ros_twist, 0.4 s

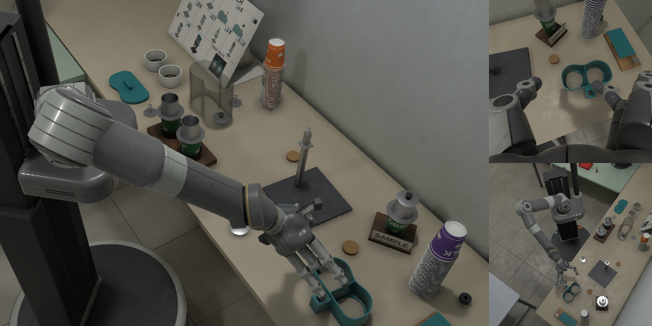R 654 -75 185, 62 29 -73, 38 -92 -5, 95, tips 0 -66 176, 30 121 160, 0 52 178, -30 121 160. Base. Camera 530 -823 1217, -6 69 -73, 99 15 6

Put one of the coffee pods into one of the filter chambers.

twist: {linear: {x: 0.048, y: 0.056, z: -0.043}, angular: {x: -0.16, y: 0.19, z: 0.43}}
gripper: {position: 0.068}
thumb: {thumb_x: 0.000, thumb_y: 0.026, thumb_z: 0.002}
index: {index_x: 0.000, index_y: 0.000, index_z: 0.000}
middle: {middle_x: 0.000, middle_y: -0.023, middle_z: -0.030}
ring: {ring_x: 0.000, ring_y: 0.000, ring_z: 0.000}
cmd_vel: {linear: {x: 0.000, y: 0.000}, angular: {z: 0.000}}
